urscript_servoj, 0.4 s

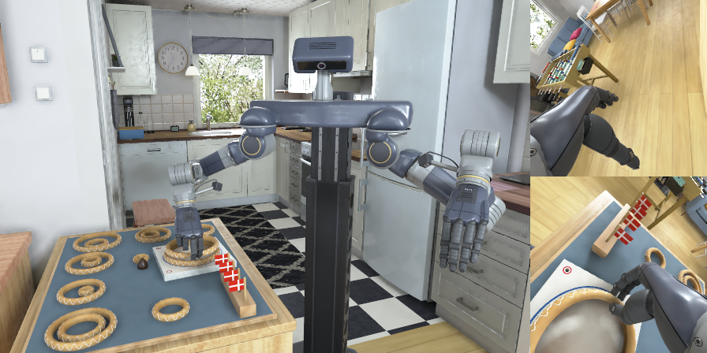R joints 88 65 -89 114 75 -77 -19, 369 -291 70, -17 -14 -98, 72 66 -22, 8, tips 15 35 125, 24 58 125, 6 58 125, -10 43 56, -22 42 51. L joints 75 64 -49 102 68 -95 -4, 456 384 216, 0 0 -100, -98 21 0, 96, tips 15 12 123, 21 -106 124, 4 -106 125, -13 -107 122, -28 -104 102. Torso joints 563. Base. Camera 1283 315 547, -90 -37 -22, -38 92 -1
servoj([1.5444, 1.1260, -1.5613, 1.9950, 1.3058, -1.3515, -0.3249]) # right
rq_move(233) # right
set_thumb([0.015, 0.035, 0.125]) # right
set_index([0.024, 0.058, 0.125]) # right
set_middle([0.006, 0.058, 0.125]) # right
set_ring([-0.010, 0.043, 0.056]) # right
set_little([-0.022, 0.042, 0.051]) # right
servoj([1.3115, 1.1085, -0.8542, 1.7818, 1.1881, -1.6565, -0.0632]) # left
rq_move(0) # left
set_thumb([0.015, 0.012, 0.123]) # left
set_index([0.021, -0.106, 0.124]) # left
set_middle([0.004, -0.106, 0.125]) # left
set_ring([-0.013, -0.107, 0.122]) # left
set_little([-0.028, -0.104, 0.102]) # left
set_torso([0.563])
set_base([0.000, 0.000, 0.0000])

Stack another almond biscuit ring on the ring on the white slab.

servoj([1.5501, 1.1126, -1.5794, 1.9883, 1.2881, -1.3409, -0.3336]) # right
rq_move(255) # right
set_thumb([0.015, 0.042, 0.123]) # right
set_index([0.023, 0.055, 0.124]) # right
set_middle([0.006, 0.055, 0.124]) # right
set_ring([-0.010, 0.042, 0.056]) # right
set_little([-0.021, 0.042, 0.051]) # right
set_base([0.000, 0.000, -0.0001])
